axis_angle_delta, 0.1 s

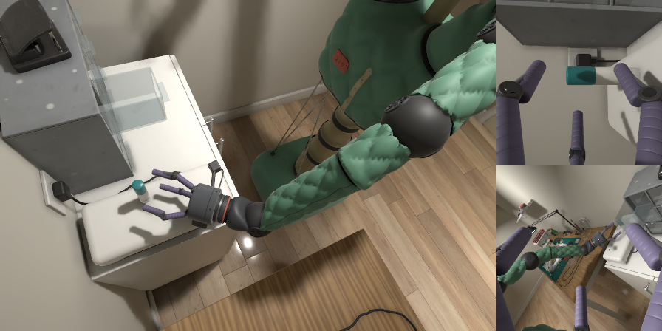R 443 -281 515, 67 74 -7, 71 -67 -23, 102. L 790 125 157, 76 -64 -5, -36 -35 -86, 80. Camera 774 385 767, -30 -35 -89, -90 42 14

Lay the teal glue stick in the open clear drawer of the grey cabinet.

right position: 0.0 0.0 0.0; rotation: 0.01 -0.92 0.40 0.1
left position: 1.9 -1.6 -0.9; rotation: 0.00 -0.02 1.00 0.3
